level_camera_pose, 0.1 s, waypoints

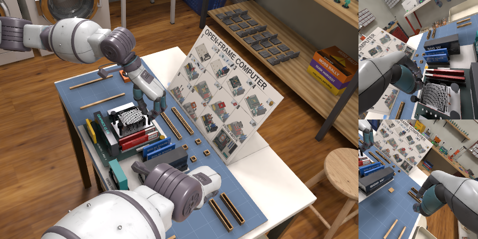R 99 744 385, 0 100 1, 73 0 68, 8, tips 21 38 153, 23 79 155, 8 55 93. L -39 823 757, -1 100 0, -93 -1 38, 6, tips 22 -45 153, 34 -74 155, 9 -69 154. Camera 926, 6 75 66, 100 -8 0
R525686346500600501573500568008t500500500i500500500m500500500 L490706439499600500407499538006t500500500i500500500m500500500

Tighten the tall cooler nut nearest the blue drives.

Rt500501500i500499500 L490706439500600501419499559000t502478492i498512496m500510496
